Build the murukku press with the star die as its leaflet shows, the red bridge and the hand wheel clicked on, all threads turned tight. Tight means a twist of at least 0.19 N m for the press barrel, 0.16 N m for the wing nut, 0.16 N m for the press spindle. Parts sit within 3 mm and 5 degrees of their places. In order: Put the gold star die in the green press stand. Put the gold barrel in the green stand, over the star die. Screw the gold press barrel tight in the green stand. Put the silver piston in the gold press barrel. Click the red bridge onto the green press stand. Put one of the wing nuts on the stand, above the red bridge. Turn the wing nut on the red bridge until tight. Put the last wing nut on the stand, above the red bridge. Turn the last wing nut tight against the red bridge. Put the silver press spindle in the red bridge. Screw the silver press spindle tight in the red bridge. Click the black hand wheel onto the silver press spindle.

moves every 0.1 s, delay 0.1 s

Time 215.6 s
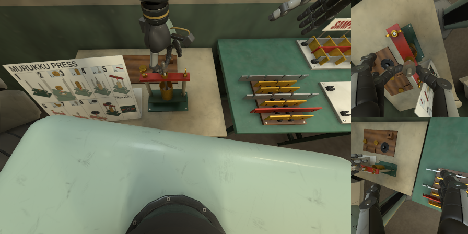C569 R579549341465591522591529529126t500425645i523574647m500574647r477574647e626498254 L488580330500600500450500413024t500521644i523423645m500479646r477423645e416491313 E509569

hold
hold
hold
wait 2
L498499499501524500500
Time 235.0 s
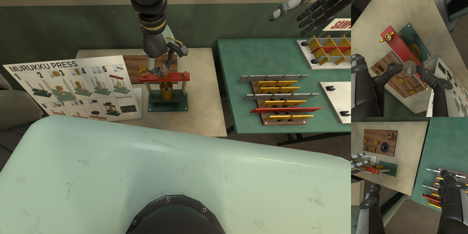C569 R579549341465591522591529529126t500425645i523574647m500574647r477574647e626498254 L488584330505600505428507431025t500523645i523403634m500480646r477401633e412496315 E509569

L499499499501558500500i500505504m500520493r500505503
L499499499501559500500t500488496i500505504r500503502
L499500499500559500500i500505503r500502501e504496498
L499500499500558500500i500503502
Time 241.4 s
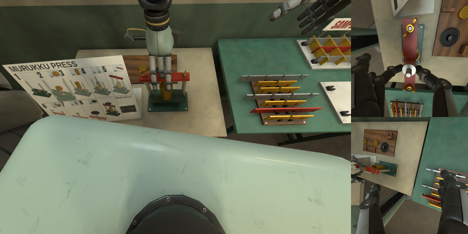C569 R579549341465591522591529529126t500425645i523574647m500574647r477574647e626498253 L488586330499600494517506598022t500520644i523415641m500480646r477416643e418492315 E509569

L498499499501556500500
L498499499501554500500
L498499499501542500500
L498499499501530500500
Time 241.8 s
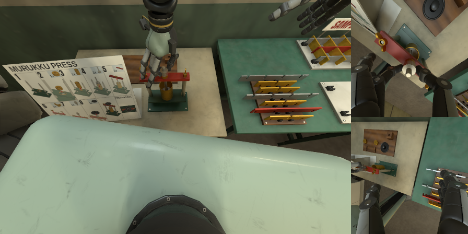C569 R579549341464591522591529529126t500425645i523574647m500574647r477574647e626498254 L488586330494600497584507554022t500520644i523422645m500480646r477416643e423487312 E509569

L498499499501523500500e504494495
L498499499500522500500
L498499499500521500500
L498499500501521500500
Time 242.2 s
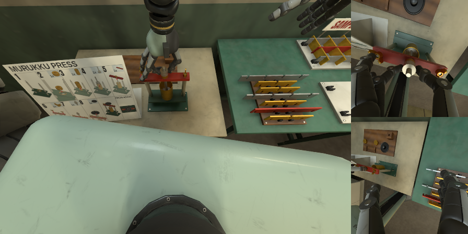C569 R579549341464591522591529529126t500425645i523574647m500574647r477574647e626498254 L488586330493600499598507517022t500520644i523422645m500480646r477416643e425485310 E509569

L498499499501521499500
L498499499500522499500
L498499500500522500500
L498499500501522500500e502494495
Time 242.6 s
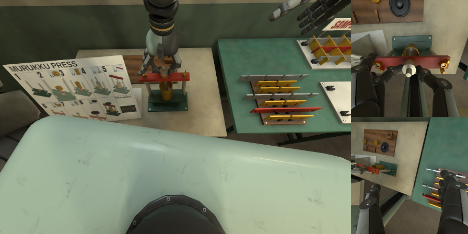C569 R579549341464591522591529529126t500425645i523574647m500574647r477574647e626498254 L488586330493600501599507485022t500520644i523422645m500480646r477416643e425483309 E509569

L498499500501521500500
L498499500501522500500
L498499500500522500500
L498499500500521499500
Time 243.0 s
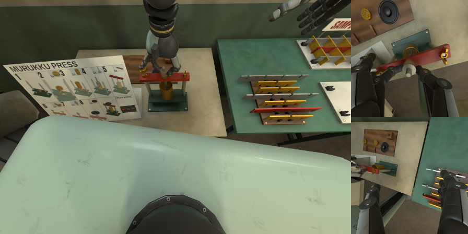C569 R579550341464591522591529529126t500425645i523574647m500574647r477574647e626498254 L488586330493600504589508454022t500520644i523422645m500480646r477416643e426482307 E509569

L499500499500499500500
hold
hold
L499499500
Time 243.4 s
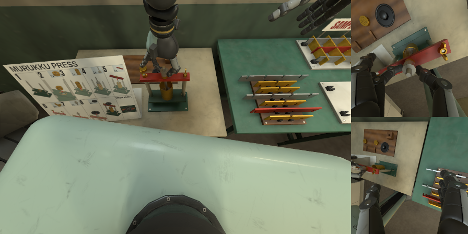C569 R579550341465591522591529529126t500425645i523574647m500574647r477574647e626498254 L488586330493600504585508448022t500520644i523422645m500480646r477416643e426482307 E509569

hold
hold
L499499500500501499500
L499499500500504499500
L499499500501506499500
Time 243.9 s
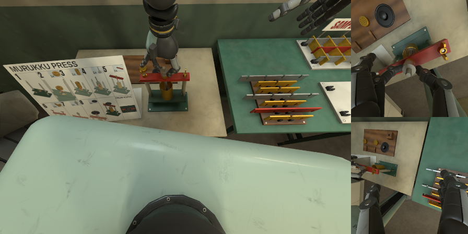C569 R579550341464591522591529529126t500425645i523574647m500574647r477574647e626498254 L488586330494600504584507446022t500520644i523422645m500480646r477416643e426482307 E509569

L499499500501506499500
L499499500500506499500
L499499500500507500500
L499499500500506500500
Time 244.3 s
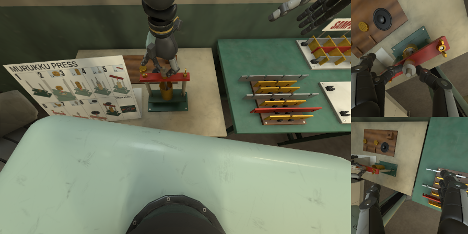C569 R579550341465591522591529529126t500425645i523574647m500574647r477574647e626498254 L488586330495600505579507439022t500520644i523422645m500480646r477416643e425482307 E509569

L499499499500504500500
L499499499500499500500
hold
hold
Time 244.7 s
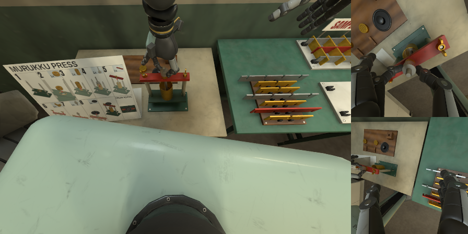C569 R579550341464591522591529529126t500425645i523574647m500574647r477574647e626498254 L488586330494600505578507438022t500520644i523422645m500480646r477416643e425481307 E509569

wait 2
Lt500476489m500538480r500497498
Lt500493497m500512496r500499499
Lt500501500m500500501r500499500
Lm500499500
L499500499
Lt500500499m500500499
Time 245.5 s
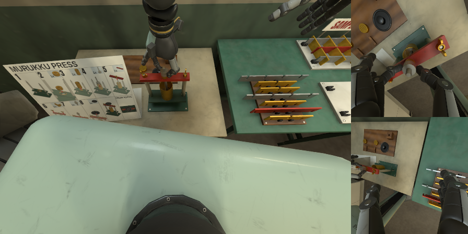C569 R579550341465591522591529529126t500425645i523574647m500574647r477574647e626498254 L488586330494600505577507437027t500522644i523422645m500478647r477416643e425481307 E509569

Lt500502500i500496498m500498499r500496498
Lt500503500
L498496499t500503500i500496498m500498500
L499484499t500506500i500491495m500495500r500494496
L500475500500499500500t500508501i500486492m500493501r500494496
L502483506501493500500t500506501i500485491r500490492
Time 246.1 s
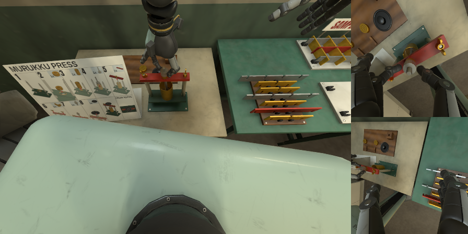C569 R579550341465591522591529529126t500425645i523574647m500574647r477574647e626498253 L488583330494600505577507437033t500526644i523416642m500475646r477413641e425480305 E509569

L505497515503484500500i500488492m500497500r500494495
L509516528507473503500t500502500i500492494
L510529538512464505500r500489491e545512521
L506537539516458505500i500498498
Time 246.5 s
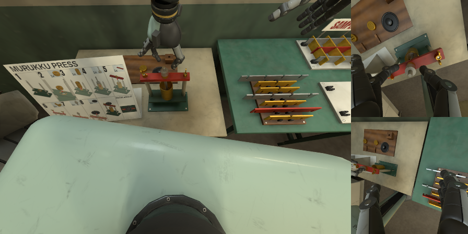C569 R579549342465591522591529529126t500425645i523574647m500574647r477574647e627498254 L491582337491599508590511457044t500532645i523400631m500470647r477408638e431481307 E509569

L498539536520456505500r500491492
L489541531524457504500i500499499
L484542529526459502500i500497497r500499499
L481544530525464500500e534534520
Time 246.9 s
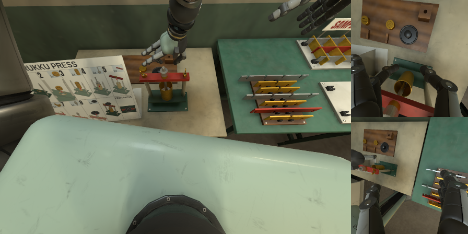C569 R579550341464591522591529529126t500425645i523574647m500574647r477574647e626498253 L490598353474593525595521523045t500532645i523400631m500469647r477398630e449490316 E509569

L482544531522470499500i500497497
L483543531518479499500i500497497
L485539529513486499500
L487530521507493500500
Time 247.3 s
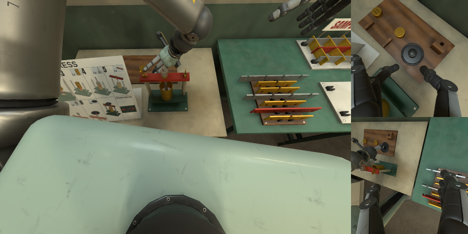C569 R579550341465591522591529529126t500425645i523574647m500574647r477574647e626498253 L483617367460583538575506566045t500532645i523400631m500469647r477397629e461506325 E509569

L490520513503498500500
L495510506
L498504502
L498501500
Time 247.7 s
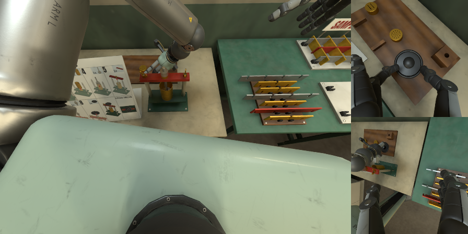C569 R579550341465591522591529529126t500425645i523574647m500574647r477574647e626498253 L480627374458581541570501571045t500532645i523400631m500469647r477397629e463514328 E509569

L498501500
hold
L498500500
hold
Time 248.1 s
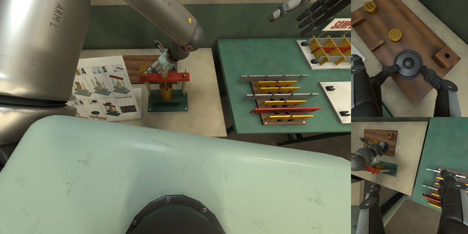C569 R579550341464591522591529529126t500425645i523574647m500574647r477574647e626498253 L479627374458581541571501571045t500532645i523400631m500469647r477397629e463515328 E509569

hold
L499500499
L496506501
L493513503e497514506
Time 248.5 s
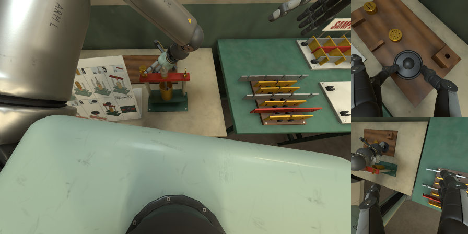C569 R579550341465591522591529529126t500425645i523574647m500574647r477574647e626498253 L479628375458581541571501571045t500532645i523400631m500469647r477397629e463515329 E509569

L492517504500499500500e494521509
L492518503t500498500i500498498m500502500e495521508
L494516503t500495500m500505500e496517506
L496511502t500492500m500508500e496515505
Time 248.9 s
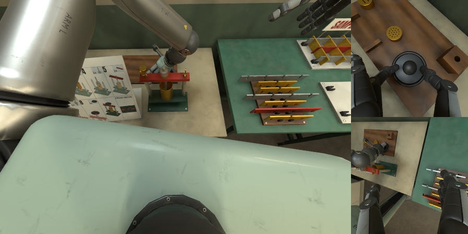C569 R579550341465591522591529529126t500425645i523574647m500574647r477574647e626498253 L476635376457581540570501572044t500532645i523400631m500470647r477397629e461521331 E509569

L498505501t500490500e495511504
L498501499500500500500t500494499i500498498m500510498r500502501e496508503
Lt500485495i500501500m500522492r500505504e498505502
Lt500478490i500503503m500535483r500506505
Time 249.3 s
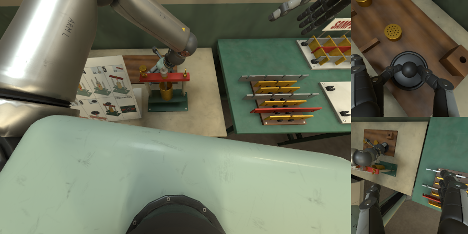C569 R579550341465591522591529529126t500425645i523574647m500574647r477574647e626498253 L476638377457581540570502571029t500524645i523401632m500477646r477399630e459526333 E509569

Lt500476490i500505504m500536482r500506505
Lt500475490i500505504m500536482r500506505
L499498499i500505504r500507505
L499490498500501500500i500504503r500507504
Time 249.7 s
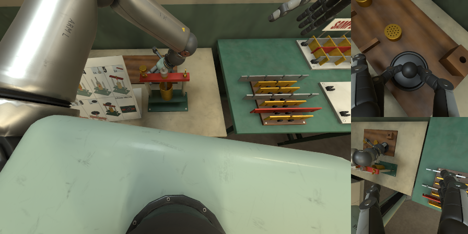C569 R579550341465591522591529529126t500425645i523574647m500574647r477574647e626498253 L476638377457581540570502571026t500523644i523407637m500479646r477406636e458526333 E509569

L500479495500502500500i500503502r500507504
L501464490500504500500t500476490r500507504
L502453484500506500500r500507504
L502448481500508500500i500501501r500507504
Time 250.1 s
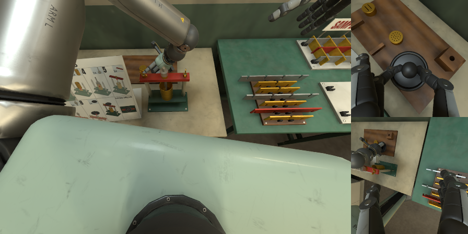C569 R579550341464591522591529529126t500425645i523574647m500574647r477574647e626498253 L476627374459581542573502568026t500523644i523411640m500479646r477415641e456520332 E509569

L502449481500508500500i500502501r500506503e490455480
L503449480500508500500i500501500e494451474
L503449479500508500500e492455472
L503450478500509500500e491455467
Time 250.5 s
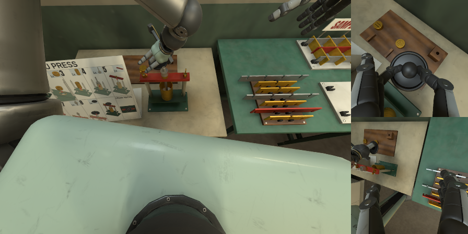C569 R579550341464591522591529529126t500425645i523574647m500574647r477574647e626498253 L478605366464581547581501559026t500523644i523415643m500479646r477421645e451500323 E509569

L503452476499509500500e490459466
L503453473499508500500e486466468
L505455471500507500500
L507460467500507500500
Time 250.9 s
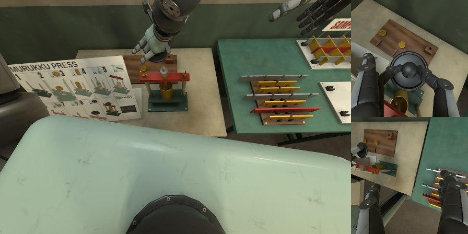C569 R579550341464591522591529529126t500425645i523574647m500574647r477574647e626498254 L480584356471581551588501548025t500523644i523417643m500479646r477421645e445482309 E509569

L509466462500506500500
L510477458500505500500
L512489457499503500500e507488481
L510499466e512493488
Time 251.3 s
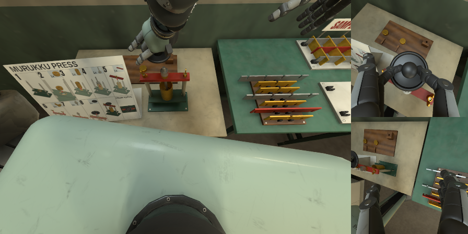C569 R579550341464591522591529529126t500425645i523574647m500574647r477574647e626498254 L484572339476581554592501540025t500523644i523417643m500479646r477421645e441473297 E509569

L507505477
L503506488500500500500
L501503494
L500501497
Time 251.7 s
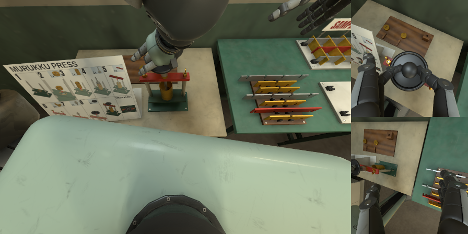C569 R579550342464591522591529529126t500425645i523574647m500574647r477574647e626498254 L487573331475580554592502539026t500523644i523417643m500479646r477421645e445471294 E509569

L499500497
L499500497
hold
hold
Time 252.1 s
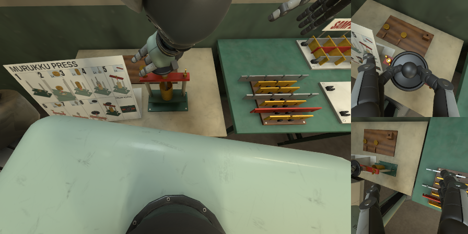C569 R579550341465591522591529529126t500425645i523574647m500574647r477574647e626498254 L487574330475581554592502539025t500523644i523417643m500479646r477421645e446471294 E509569

hold
L501500498
L504501497499500500500
L503502498
L501502499500500500500
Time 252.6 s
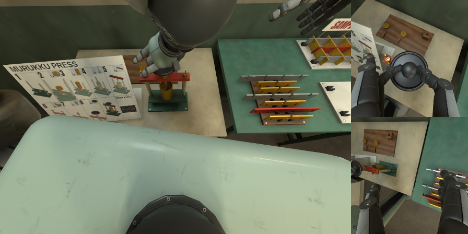C569 R579550341465591522591529529126t500425645i523574647m500574647r477574647e626498254 L488574330475581553592502539025t500523644i523417643m500479646r477421645e447471294 E509569

L499501499
hold
hold
hold
L499500499
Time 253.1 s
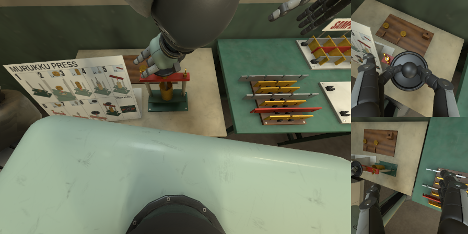C569 R579550341465591522591529529126t500425645i523574647m500574647r477574647e626498254 L488575330475581553592502539025t500523644i523417643m500479646r477421645e448471294 E509569

L499502499
L499504499
L499504499
L499504499
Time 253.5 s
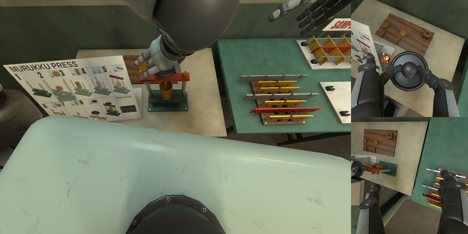C569 R579550341465591522591529529126t500425645i523574647m500574647r477574647e626498254 L488576330475581553592502539025t500523644i523417643m500479646r477421645e448472295 E509569

L499504499
L499503499
hold
hold
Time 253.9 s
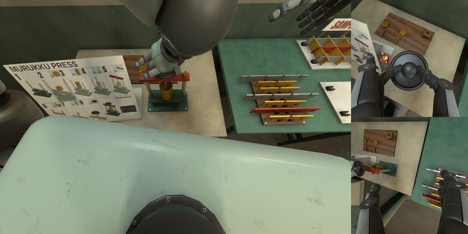C569 R579550341465591522591529529126t500425645i523574647m500574647r477574647e626498254 L488578330475581553592502539025t500523644i523417643m500479646r477421645e449472296 E509569

hold
L499504498
L499510498
L499512499
